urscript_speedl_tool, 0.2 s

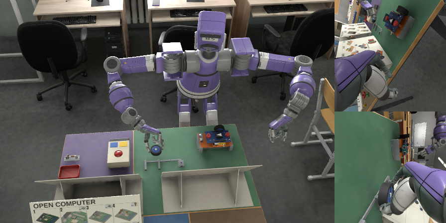R -68 1306 1046, 19 67 -72, 97 0 25, 34, tips 17 13 124, 15 78 125, 6 45 63, -10 43 55. L 539 1213 1021, 15 87 -46, 99 -16 3, 17, tips 15 -24 124, 15 -69 125, 7 -43 74, -10 -40 66. Base. Camera 1363, -1 70 71, 100 1 0

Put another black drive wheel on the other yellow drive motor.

speedl(in_tool([0.000, 0.000, 0.000, 0.00, 0.00, 0.00]), a=5) # right
rq_move(205) # right
set_thumb([0.000, 0.000, 0.000]) # right
set_index([0.000, 0.000, 0.000]) # right
set_middle([0.000, 0.000, 0.000]) # right
set_ring([0.000, 0.000, 0.000]) # right
speedl(in_tool([0.000, 0.000, 0.000, 0.00, 0.00, 0.00]), a=5) # left
rq_move(209) # left
set_thumb([0.000, 0.000, 0.000]) # left
set_index([0.000, 0.000, 0.000]) # left
set_middle([0.000, 0.000, 0.000]) # left
set_ring([0.000, 0.000, 0.000]) # left
set_base([0.077, 0.027, 0.00])
